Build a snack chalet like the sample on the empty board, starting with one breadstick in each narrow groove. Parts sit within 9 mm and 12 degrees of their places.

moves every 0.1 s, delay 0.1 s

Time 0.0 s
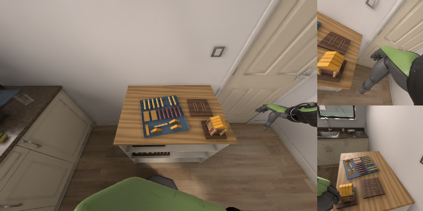C551 R645625325500600500527500596096t515488623i521606624m504606625r487607622e621525254 E516551

hold
B500500505
B499500516
B497500533
R498500502 B495500549
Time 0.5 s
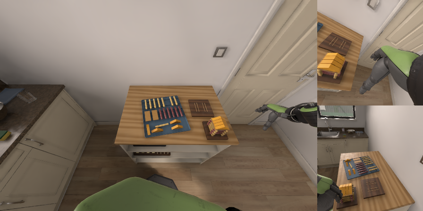C551 R645625325500600500527500596096t515488623i521606624m504606625r487607622e621525253 E516551

B494500561
R497499502 B494500569
B494500573
B494500574
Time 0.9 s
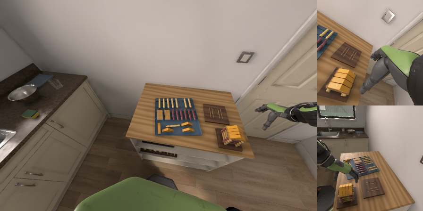C551 R644625325500600500527500596096t515488623i521606624m504606625r487607622e622525251 E516551

B494500569
B494500561
B495500549
B497500534
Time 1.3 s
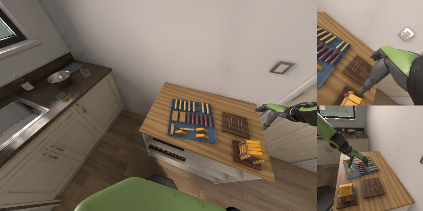C551 R644625325500600500527500596096t515488623i521606624m504606625r487607622e621525252 E516551

R501500498 B499500517
B502500510
R502500498 B508500518
R501500500 B516500536
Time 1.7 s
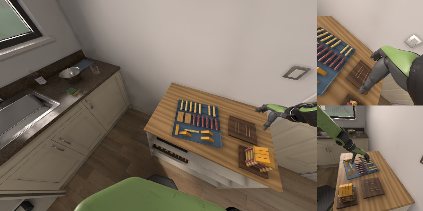C551 R645625325500600500527500596096t515488623i521606624m504606625r487607622e621525254 E516551

R499501504 B524501552
R498502507 B529502564
R498501507 B531502569
B530502567
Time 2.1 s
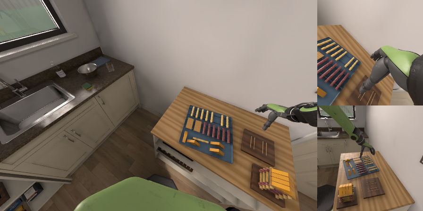C551 R644625325500600500527500596096t515488623i521606624m504606625r487607622e621525249 E516551

B527501561
B523501552
B517501538
R500500498 B509500521
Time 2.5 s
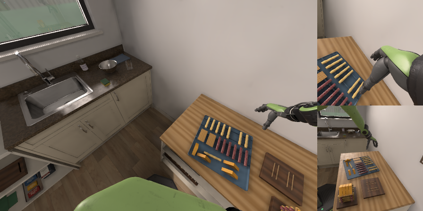C551 R645625325500600500527500596096t515488623i521606624m504606625r487607622e621525252 E516551

R501500497
hold
hold
hold
